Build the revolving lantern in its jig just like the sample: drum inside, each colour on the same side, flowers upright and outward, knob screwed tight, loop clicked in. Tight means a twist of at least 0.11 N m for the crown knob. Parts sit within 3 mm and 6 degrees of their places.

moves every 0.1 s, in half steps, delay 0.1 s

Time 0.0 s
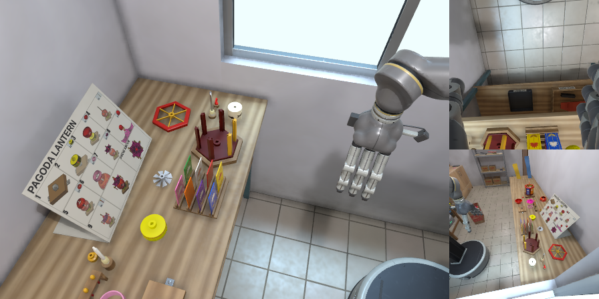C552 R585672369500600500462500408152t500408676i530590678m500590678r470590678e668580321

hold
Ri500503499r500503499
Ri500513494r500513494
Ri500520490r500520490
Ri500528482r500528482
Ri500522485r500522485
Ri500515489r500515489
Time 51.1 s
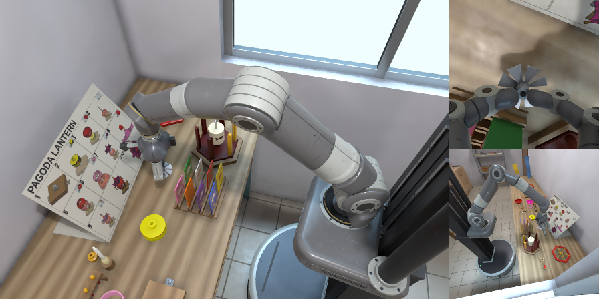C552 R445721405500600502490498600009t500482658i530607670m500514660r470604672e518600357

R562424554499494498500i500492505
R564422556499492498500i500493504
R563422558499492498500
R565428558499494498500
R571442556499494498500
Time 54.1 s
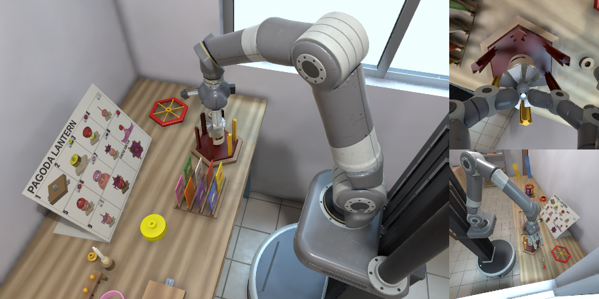C552 R489704436498600504487496599009t500482658i530597676m500514660r470598675e543585366

R500522500
R500514500
R502506499
hold
R500500500
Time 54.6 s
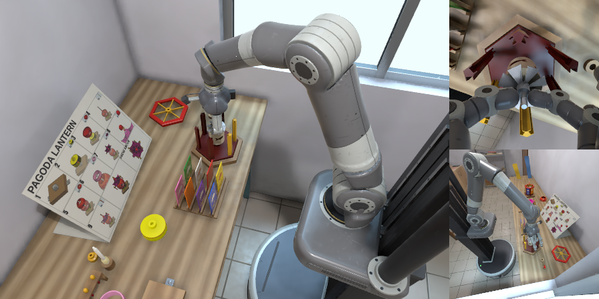C552 R489708435498600504487496599009t500482658i530597676m500514660r470598675e542586367

hold
Rt500504498i500499500m500494497r500499500
R500498500t500501499m500498499
R500496500t500499500i500501500m500501500r500501500
R500492500t500498500i500501500m500502500r500501500
R500484500t500496500m500504500
R500466500t500496500i500510494m500506500r500509494
R499450496500498500500i500515491r500515491
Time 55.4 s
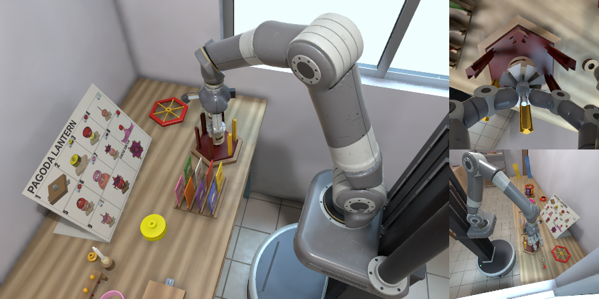C552 R489705435498600504487496599014t500480658i530597676m500517660r470599675e544585366

R494448483502490499500i500516490m500503500r500516490
R488454466502482499500i500516489r500516489
R481460445503472501500i500513490r500512490
R475462428505462502500i500510492r500509492
R473460418505456502500
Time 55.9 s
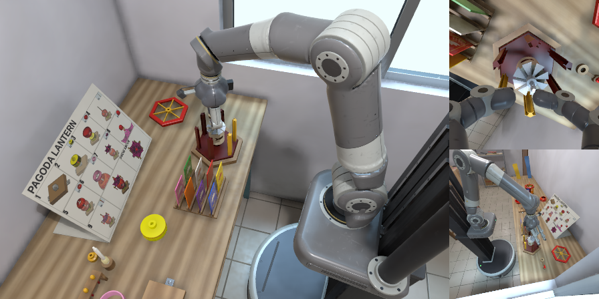C552 R486692426496600506470493595020t500478657i530620661m500521660r470620661e556580361

R472460415503454503500i500503497
R470460415504452505500
R470458415504452505500
R471458413502452506500r500501500
R469460413502454506500
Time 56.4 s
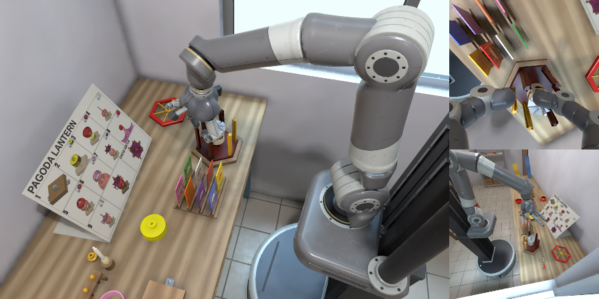C552 R477680403488599508432487572020t500477657i530624657m500521660r470624657e570577357

R470460415502454506500
R470458415500452506500
R470458415500452506500
R470458415500454506500
R470460415498454507500
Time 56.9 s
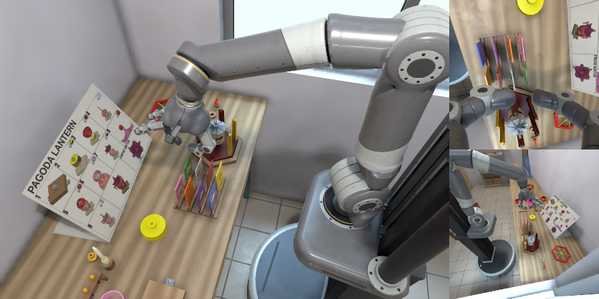C552 R469669379480598503408481534020t500477657i530625657m500521660r470625657e576577356

R470458415498452507500
R470458415496452506500
R471460417496454506500
R468460416496454506500
R468458416496454508500
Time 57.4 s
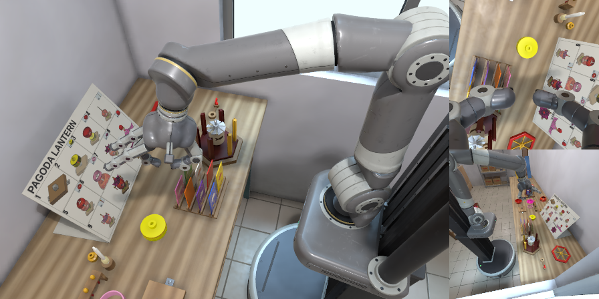C552 R460657355476597491404475491020t500477657i530625657m500521660r470625657e574577355

R468458416496452508500
R471460417494452506500
R471460417493454505500
R468460416493454505500
R468460416493454505500
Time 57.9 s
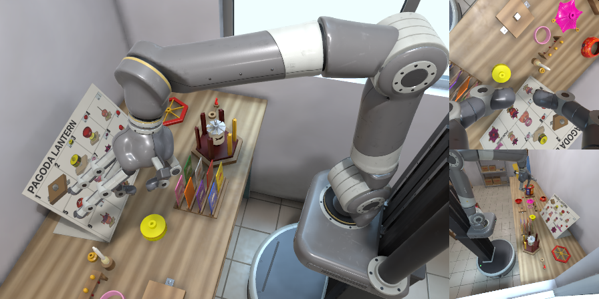C552 R451646331478595477419469450020t500477657i530625657m500521660r470625657e564578351

R467460418493454505500e442514474
R469462426492458503500
R474468433492464503500
R482478455494474502500
R491486474496484501500
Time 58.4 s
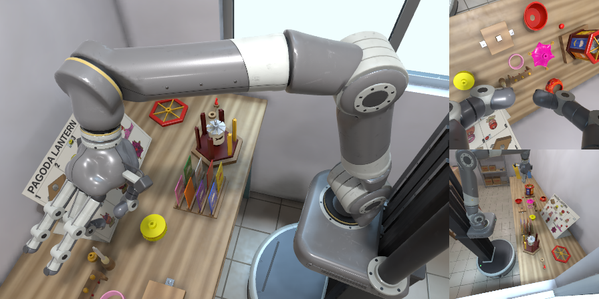C552 R444636311487593465445464425020t500477657i530625657m500521660r470625657e549582346

R496494489
hold
hold
R501498502500500500500
hold
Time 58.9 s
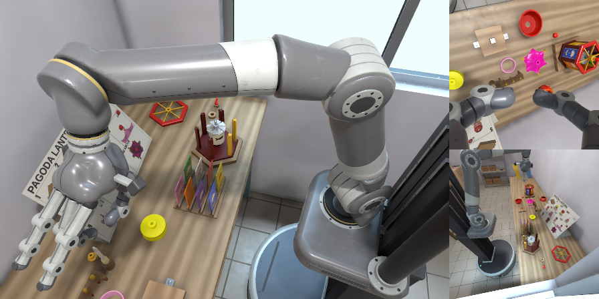C552 R443635308489592463449463423020t500477657i530625657m500521660r470625657e548583345

R500500500
Rt500500501
Rt500492508m500508507
Rt500472519m500529518
Rt500446520m500548519
Rt500443512m500555511
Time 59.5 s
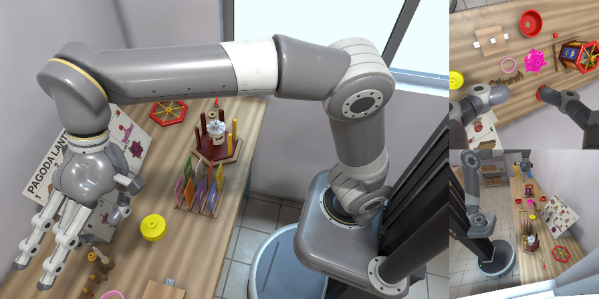C552 R443635308489592463449463423068t500455675i530625657m500546677r470625657e548583345

Rt500454501
Rm500524498
Rt500487497m500512498
hold
R501500502t500502499m500497499
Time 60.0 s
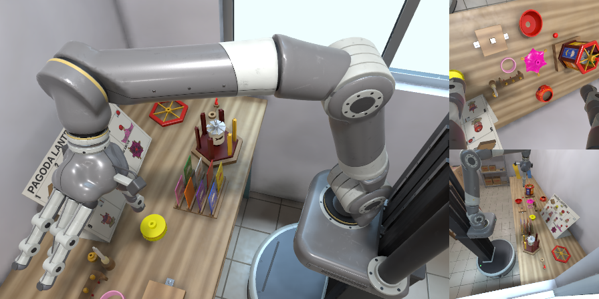C552 R443635308489592463449463423152t500408676i530625657m500590678r470625657e548583345

R503508509500504500500t500512500m500488500
R506516523502510499500
R512532545504518499500t500510499m500489499
R518546564506526498500t500508499m500490499
R524556579508532497500t500507500m500489500
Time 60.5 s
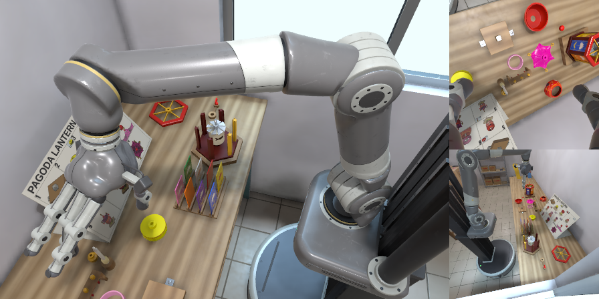C552 R445642318485593467439465429128t500422676i530625657m500574678r470625657e554581348

R524560585508534497500t500506500m500488500
R524564587509536497500t500507500m500487500
R525566589509536495500t500507499m500488500
R524564587509536495500t500508499m500488500
R523564587509536495500t500508499m500488500
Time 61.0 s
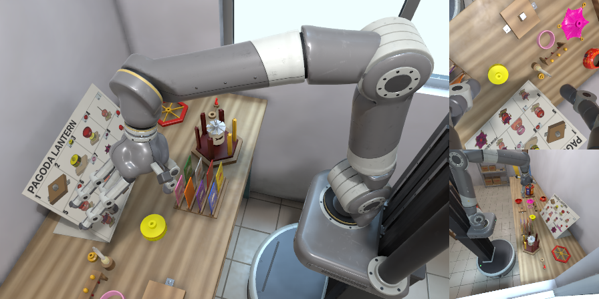C552 R452659342479596480417472452101t500432676i530625657m500556678r470625657e564578352

R523564587508536493500t500509500m500488500
R523564587506536494500t500509500m500488500
R523564587506536494500t500510500m500488500
R524564587506536494500t500510500m500488500
R523564587506536492500t500510500m500488500
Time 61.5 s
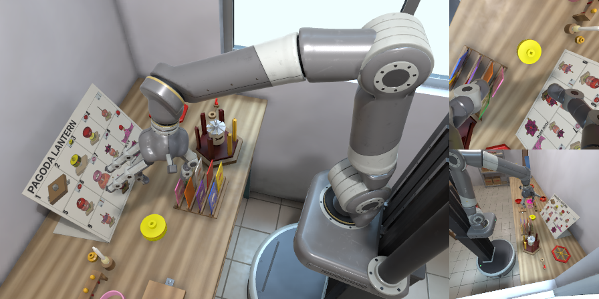C552 R458678366481598492404480483071t500444676i530625657m500539678r470625657e564578354

R523564587506536492500t500511500m500488500
R523564587506536492500t500512500m500488500
R524564587504534492500t500512500m500488500
R521558582504532492500t500512500m500489500
R517552571502530495500t500512500m500495500e457512498
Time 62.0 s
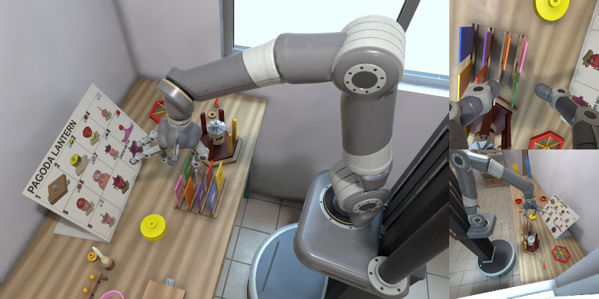C552 R465695390488599500402488515038t500459676i530625657m500521678r470625657e554581355

R513536548503520497500t500512500m500495500
R508522529503512497500t500512500
R503510516t500512500
Rt500512500m500499500
Rt500502499i500499501m500495498r500499501
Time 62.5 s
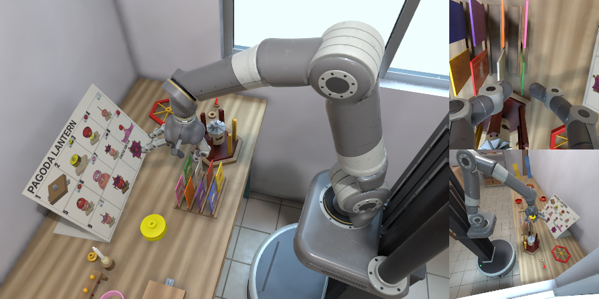C552 R467701398490599503404490526019t500474676i530625657m500517678r470625657e548582355

Rt500503500i500501500m500500499r500500499
R500500500i500500501m500498499r500499500
R499508503t500503500m500502501r500501499
R499518503t500502499m500497499r500501500
R499530503t500507497i500495504m500489496r500497503
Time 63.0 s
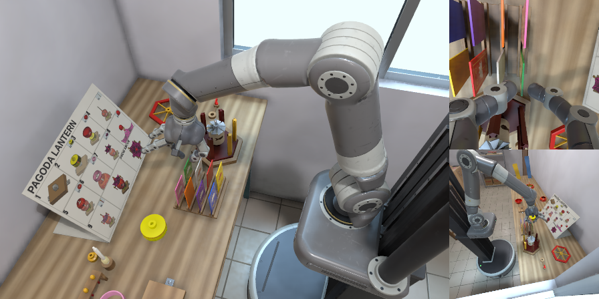C552 R467703399490599503404490526012t500479676i530624658m500515677r470625656e547583355

R499534503t500501500i500501499m500499500r500499501
R499530503t500505499i500497502m500495498r500497502
R500520500t500499502i500503497m500503503r500504496
R502512499t500502501i500502498m500500502r500504496
Rt500502501m500500502
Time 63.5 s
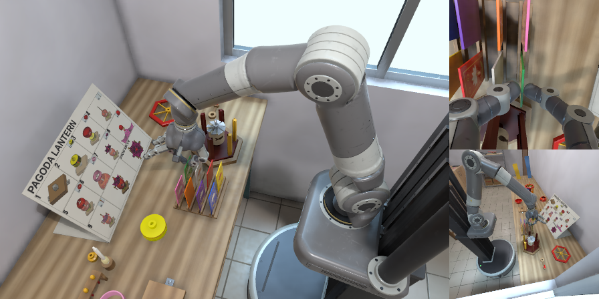C552 R466710399490599503404490526005t500482675i530623658m500511677r470619662e543584356

R500502500t500504501m500497501
Rt500504500m500496500
Rt500505500
Rt500502499m500496498
R500498500t500507497i500497503m500488494r500502498
R500490500t500512494i500494505m500480490r500498502
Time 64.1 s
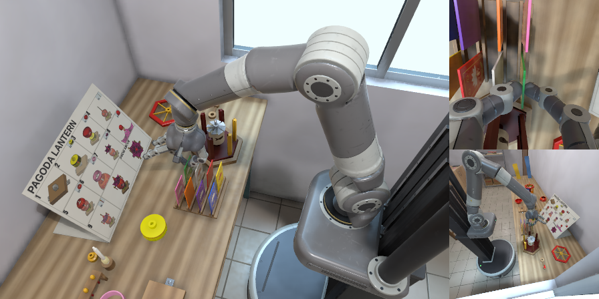C552 R466710399490599503404490526000t500486676i530624657m500509678r470620661e543584356

R500480500t500513493i500493506m500479489r500494504
R500468500t500513494i500492506r500493505
R500458500i500492506m500479490r500493505
R500436500i500492506r500492505
R500416500i500492505r500492505
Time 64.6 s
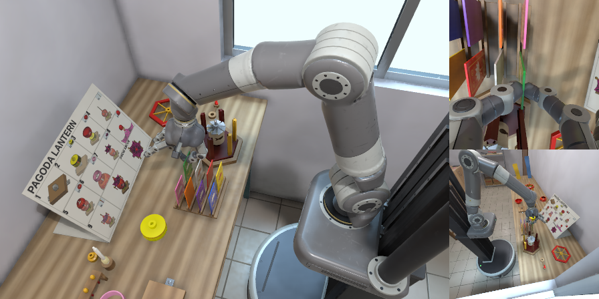C552 R466702399490599503404490526000t500487675i530614665m500507677r470611668e549582356

R501402502i500492505r500493504
R501402502i500492505r500493504
R505416507499496498500i500492505r500494503
R512438517499490498500i500492504r500495503
R523460534502478499500i500493504r500496502
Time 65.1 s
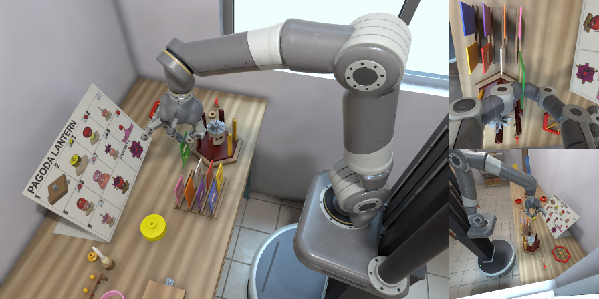C552 R467677400490599503403489524000t500487675i530602673m500507677r470600674e560579357

R534476549502468499500
R548482564504460499500i500496502
R553480572504454499500
R559480577504450499500r500498500
R558482579504450501500
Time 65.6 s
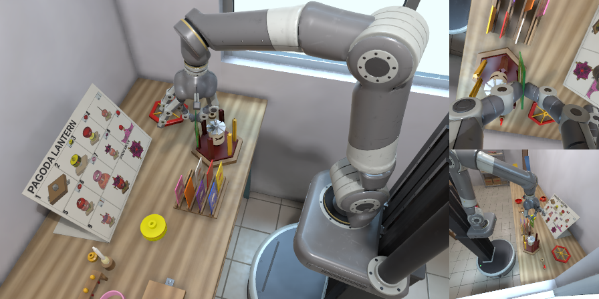C552 R479670416489599502401489488000t500487675i530595676m500507677r470597676e566578360

R557488577504450501500
R557494577504450501500r500499501
R557504577504450501500
R553514570504454501500
R543520557504462501500
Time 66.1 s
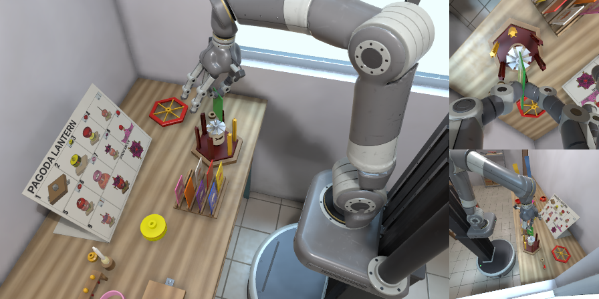C552 R495669437487599499418489443000t500487675i530595677m500507677r470595676e565579363

R530524542503472501500
R517528524503486501500
R508526510502496499500
R503516501
hold
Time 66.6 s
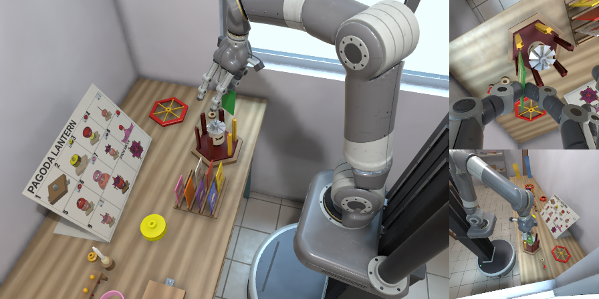C552 R501676445487599499430490430000t500487675i530595677m500507677r470595677e561580366

hold
hold
R497504499502500499500
R497510497
R497512499
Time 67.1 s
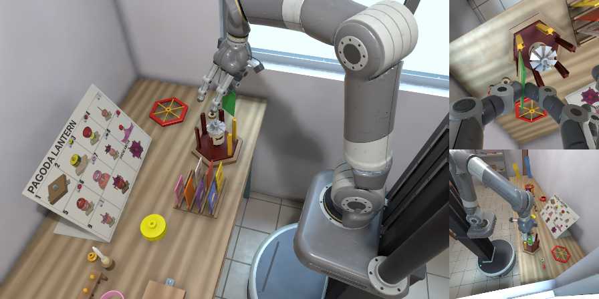C552 R501677445487599500430491430000t500487675i530595677m500507677r470595677e561580366

R500510500
R503508497
R504506494
R503506497
R500510500
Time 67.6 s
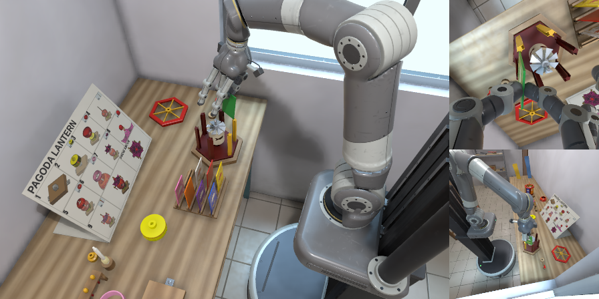C552 R501679444487599500430491430000t500487675i530595677m500507677r470595677e561579366

R496520506496498495500
R491530510493498492500e444516516
R487544511493500492500
R492554507494500494500
R499560504
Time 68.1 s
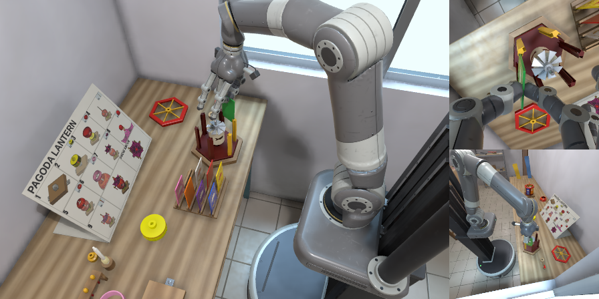C552 R499688445493600495430491429000t500487675i530595676m500507677r470595677e549583370

R501564502
R500560500500500500500
R499550498
R500536500
R502524499
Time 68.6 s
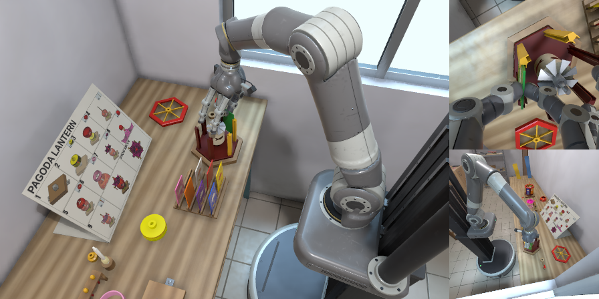C552 R499703446494600493430491430000t500487675i530595676m500507677r470595677e543587374

R502514499
R500508500
hold
hold
hold
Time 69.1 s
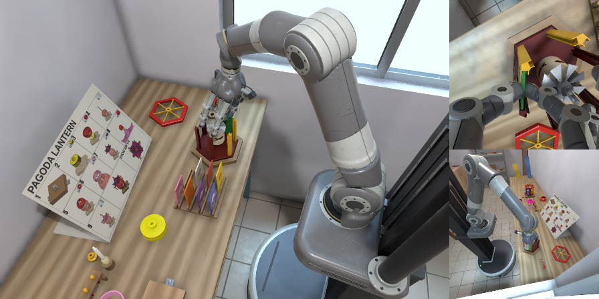C552 R499706446493600494430491430000t500487675i530595676m500507677r470595677e542587374

R500498500t500506497m500489495
R500496500t500501500m500499500
R500490500t500498500m500501500
R500482500t500497500m500503500
R499468496500502500500t500496499m500503499
R499454492500504500500t500501500m500499500
R502452476500512500500t500497500i500509496m500505500r500509496
